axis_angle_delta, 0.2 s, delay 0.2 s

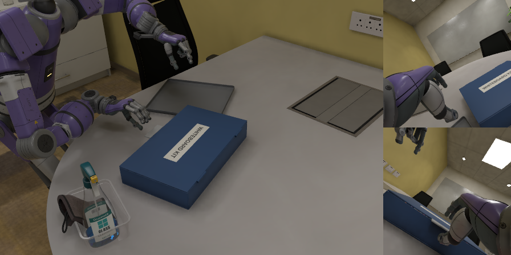R 416 -27 91, 77 -15 -62, 61 -12 79, 46, tips 15 17 124, 21 77 125, 4 77 126, -13 78 121. L 494 197 226, 44 -25 -86, -84 22 -50, 42, tips 15 -8 124, 15 -86 126, 6 -44 75, -10 -40 66. Base. Camera 983 -1062 847, -29 78 -56, 95 32 -4

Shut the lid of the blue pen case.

right position: -0.9 0.1 2.1; rotation: 0.16 0.89 0.42 3.2; gripper: 5.4; thumb: 0.0 -0.6 0.0; index: 0.0 0.5 0.0; middle: 0.0 0.6 0.0; ring: 0.0 0.5 0.0
left position: 0.0 0.0 0.0; gripper: 4.1; thumb: 0.0 -0.1 0.0; index: 0.0 0.0 0.0; middle: 0.0 0.0 0.0; ring: 0.0 0.0 0.0
